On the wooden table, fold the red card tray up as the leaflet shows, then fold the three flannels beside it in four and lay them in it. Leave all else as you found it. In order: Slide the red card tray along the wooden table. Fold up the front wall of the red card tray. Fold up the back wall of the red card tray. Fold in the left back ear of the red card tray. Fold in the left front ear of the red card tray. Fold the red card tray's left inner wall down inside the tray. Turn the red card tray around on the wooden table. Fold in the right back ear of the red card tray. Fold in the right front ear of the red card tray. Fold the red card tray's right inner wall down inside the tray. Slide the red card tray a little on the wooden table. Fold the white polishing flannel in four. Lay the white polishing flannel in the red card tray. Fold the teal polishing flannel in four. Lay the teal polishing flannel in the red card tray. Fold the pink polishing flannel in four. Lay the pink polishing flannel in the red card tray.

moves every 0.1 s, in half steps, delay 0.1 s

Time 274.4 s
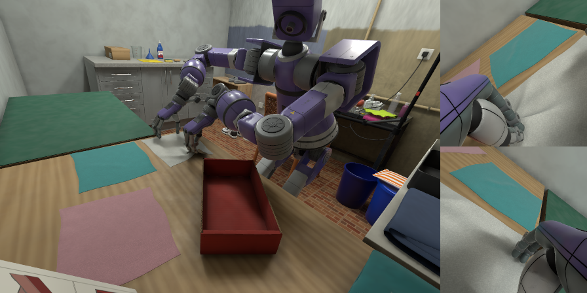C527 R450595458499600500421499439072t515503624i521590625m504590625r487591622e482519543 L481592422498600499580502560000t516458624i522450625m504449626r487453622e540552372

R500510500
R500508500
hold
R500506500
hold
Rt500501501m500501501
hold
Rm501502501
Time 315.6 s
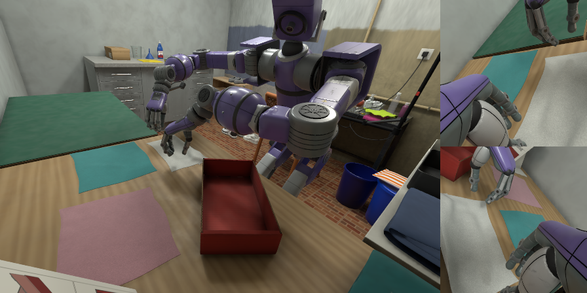C527 R443583449499600496485496401036t515520625i522572627m503570626r487573623e479523539 L470587406499600500600501494037t514480625i523426627m503428626r487427623e551538352

R495482522497496499500m500509500r500506499 L497506509500482500500r500494499e486502512
R496482524498496501500m500506500r500504500 L497506509500482500500t500502500
R496480524497496502500i500501500 L495506510498482501500m500499500
R495480522496496501500 L495508510500482500500t500499501i500501500
R495484522497496499500 L497508509500484500500
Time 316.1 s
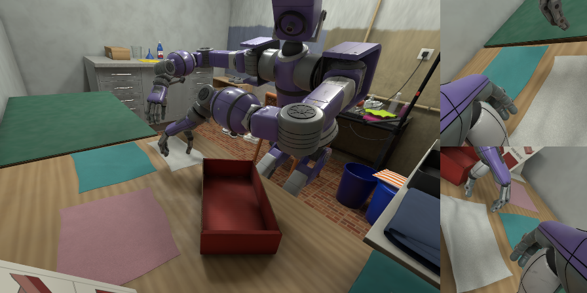C527 R442578456499600493489493401056t515512624i521582625m504582626r487582622e483521543 L469589409499600500599501511057t514490624i521417626m504417625r487417621e547539356

R497484521497496499500 L499510506500490500500
R497482521497496499500 L499514503
R499488513 L500514500
L500514500
L500514500
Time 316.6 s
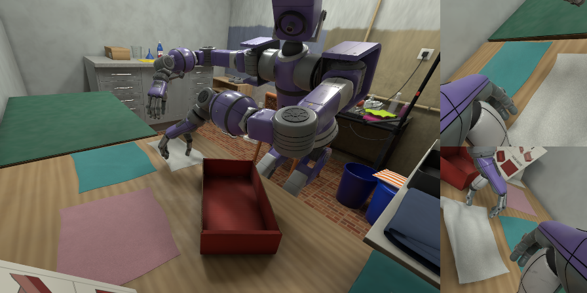C527 R442574460499600491492491401056t515512624i521582625m504583626r487582622e486520546 L469592410499600500598501518055t514488625i521418626m504417625r487417621e546542358

L500514500
L500516500
L500518500
L500516500
L500512500
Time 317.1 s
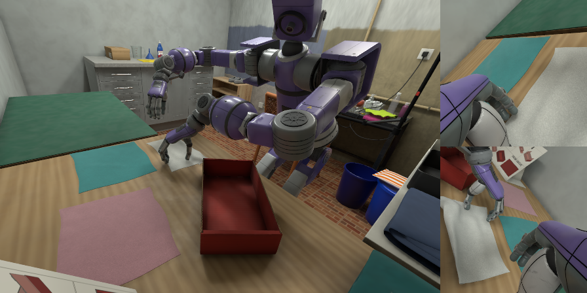C527 R442574460499600492492492401056t515512624i521582625m504583626r487582622e486520546 L469596410499600500598501517055t514488625i521418626m504417625r487417621e546544359

L500508500
hold
Lt501500500
Li499499499
Lt501498500i499503500m500503500r500503500
L503504501t500496500i500505500m500505500r500505500
L506504501
L507504500t500495500i500505500m500505500r500505500
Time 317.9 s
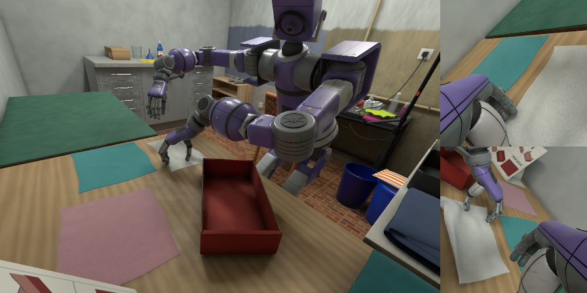C527 R442574460499600492492492401056t515512624i521582625m504583626r487582622e486520546 L469597410499600500598501517053t515488625i521420626m504420625r487420621e546545359

L507504500i500506500m500505500r500505500
L507504500t500496500i500506500m500505500r500505500
L507504500t500496500i500506500m500505500r500505500
L508504502t500495500i500506500m500505500r500504500
L508504502t500495500i500506500m500505500r500504500
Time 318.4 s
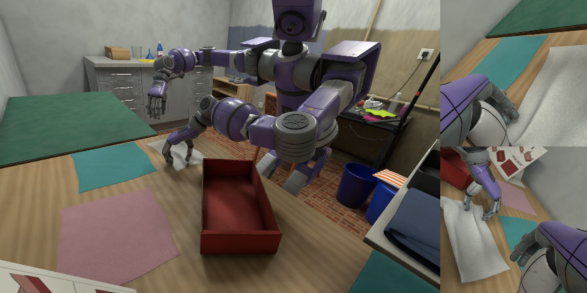C527 R442574460499600492492492401056t515512624i521582625m504583626r487582622e486520546 L470597410499600500598501517040t515482625i521427626m504427625r487427621e547545358

L507504500t500495500i500507500m500505500r500504500e501494497
L507504500t501495500i500507500m500505500r500504500
L507504500t501495500i500507500m500505500r500504500
L507504500t500494500i500507499m500505500r500504500
L507506500t500494500i500507499m500505500r500504500
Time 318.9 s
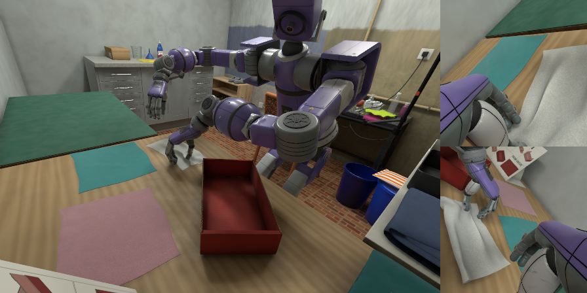C527 R442574460499600492492492401056t515512624i521582625m504583626r487582622e486519546 L472597410499600500598501517025t515475625i521436626m504435625r487433621e548545358

L508504502t500494500i500507500m500505500r500504500
L509504499t500494500i500505500m500505500r500504500
L507504500t500494500i500506500m500505500r500504500
L507506500t500494500i500507500m500505500r500504500
L508504502t500494500m500505500r500504500
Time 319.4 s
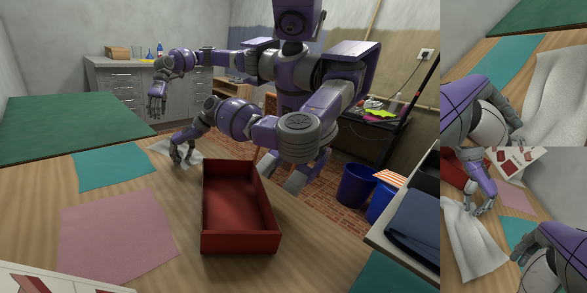C527 R442574460499600492492492401056t515512624i521582625m504583626r487582622e486519546 L474597411499600500598501517009t515467625i521444626m504443625r487439621e548545357

L508504502t500494500i500507499m500505500r500504500
L507506500t500493499i500506498m500505500r500505500
Lt500492499m500505500r500505500
Lt500496499i499503499m500506500r500505500
Lt501489497i499506498m500502499r500507500
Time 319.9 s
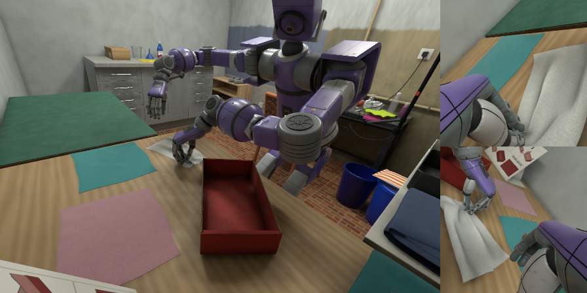C527 R442574460499600492492492401056t515512624i521582625m504583626r487582622e486519546 L475597411499600500598501517000t515463626i522450626m504449626r487446621e549545357

L503506501t501481494i498510496m500504497
L503506501t502476491i498513494m500505496
hold
hold
Li501515494
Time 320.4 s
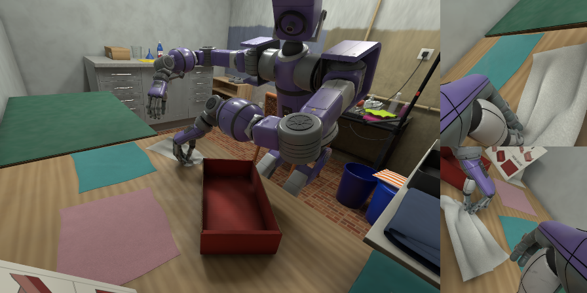C527 R442574460499600492492492401056t515512624i521582625m504583626r487582622e486519546 L475597411499600500598501517000t514462625i519448626m503449625r487453621e549545357

L501502497
L501496497
L500488500
L500484500
L502482503
L507480507
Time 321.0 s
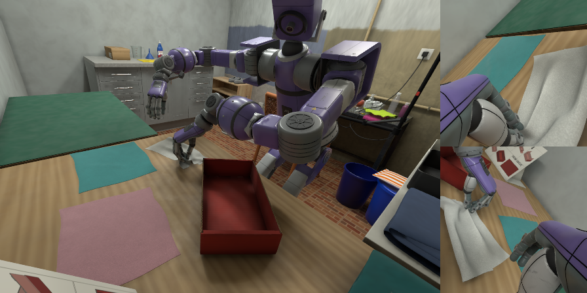C527 R442574460499600492492492401056t515512624i521582625m504583626r487582622e486519546 L475595411499600500598501517000t514461625i520448626m503450625r487453621e549544357

L510476512
L510476512
L512476511
L513476513
L514478515e491484501
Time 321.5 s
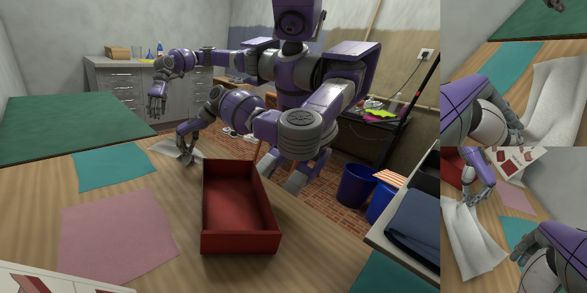C527 R442574460499600492492492401056t515512624i521582625m504583626r487582622e486519546 L478589414499600500598501517000t514461625i520448626m503450625r487453621e548542356

L516480518
L520482516
L521482517
L522482519
L522482519
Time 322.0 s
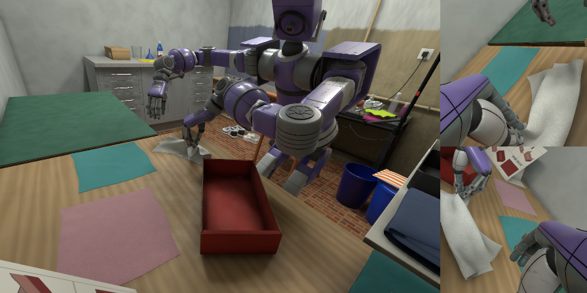C527 R442574460499600492492492401056t515512624i521582625m504583626r487582622e486519546 L483583418499600500598501517000t514461625i520448626m503450625r487453621e546540357

L521482517
L521482517
L517484515
hold
L501498502
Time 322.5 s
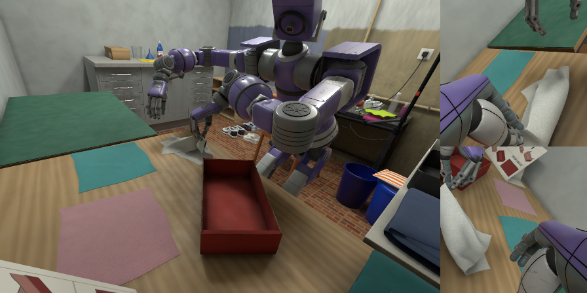C527 R442574460499600492492492401056t515512624i521582625m504583626r487582622e486519546 L489578423499600500598501517000t514461625i520448626m503450625r487453621e544539358

hold
hold
hold
hold
hold
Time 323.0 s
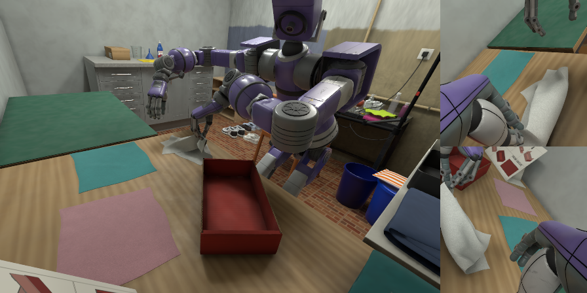C527 R442574460499600492492492401056t515512624i521582625m504583626r487582622e486519546 L489578423499600500598501517000t514461625i520448626m503450625r487453621e544539358

hold
R512510478504504499500t500502500r500497500
R524518456509508499500t501507500i500497500m500498499
R527520446511510498500t500503500i500498500r500498500
R527522446512510497500t500504500i500498500r500499500
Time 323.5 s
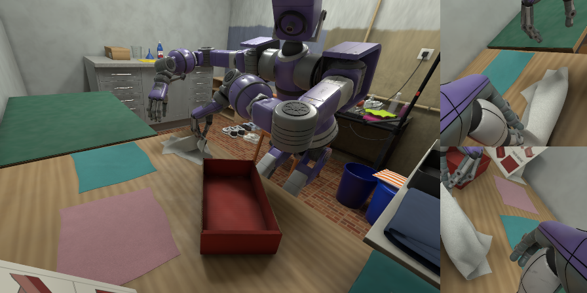C527 R444576455500600495489495401054t515514624i521582625m504582625r487580622e484520544 L489578423499600500598501517000t514461625i520448626m503450625r487453621e544539358

R527522446513508498500t500509499i500495500m500497500r500499500e467508457
R527520449512508500500t500500501i500499500m500500501e469506456
R527520446511510498500t500505500i500496500m500498500e468508451
R529520445511510498500t500494500i500501500m500499500e468510447
R527518446512508500500t500496500 L500500500
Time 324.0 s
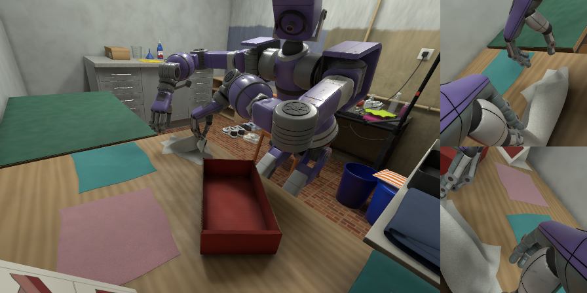C527 R452582441502600507480507402045t515519624i521578625m504580625r487579622e475523533 L489578423499600500598501517000t514461625i520448626m503450625r487453621e544539358

R526520452511508498500
R519524466
R509530485503502501500
R506530494
R506530494
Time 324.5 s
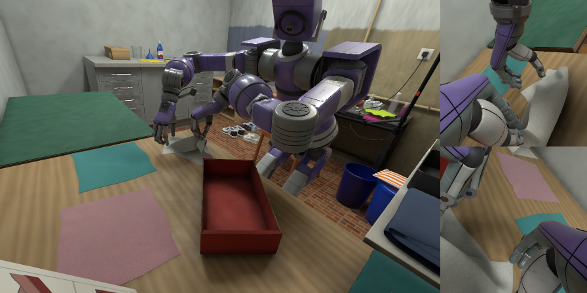C527 R457588431504599514474514404048t515515624i521578625m504579625r487579622e469526521 L489578423499600500598501517000t514461625i520448626m503450625r487453621e544539358

R504528495
R502526499
R500520500
R500512500
R500506500
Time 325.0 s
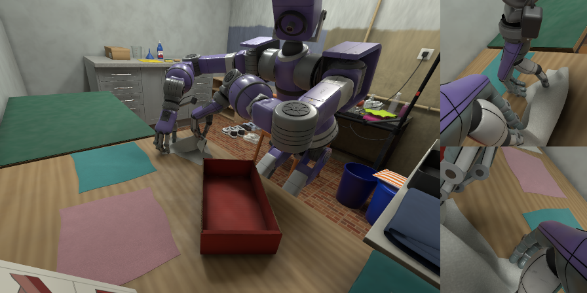C527 R458596430504599514474514404048t515515624i521578625m504578625r487579622e469530520 L489578423499600500598501517000t514461625i520448626m503450625r487453621e544539358

hold
R498504501500500500500m500501501
Ri500502501
hold
R492504503500506500500 L496504498
R486506504500510500500i500503500m499502501 L491506494
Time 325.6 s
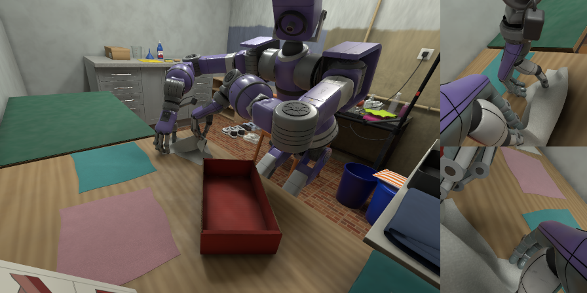C527 R458596430503599513474513404047t515515624i521577626m504578625r487579622e469530520 L489578423499600500598501517000t514461625i520448626m503450625r487453621e544539358

R483506504500512500500i500503500 L488508493
R482506505498514501500i500503500 L490508492
R482506505498514501500i500503500 L491508494
R482506505500514500500m500502500 L490508495
R482506505500514500500 L490508495
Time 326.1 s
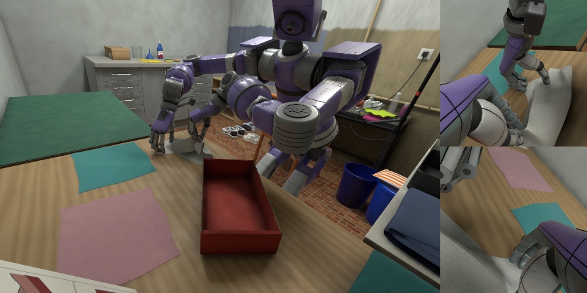C527 R454596430504599510464511407048t515515624i521579625m504578626r487579622e470530521 L486580421499600500598501517000t514461625i520448626m503450625r487453621e545540358

R483506504498514501500 L490508492
R482506505498514501500i500501500 L490508492
R483506504500512500500 L491508494
R489506502500508500500 L491508494e499494498
L491506494
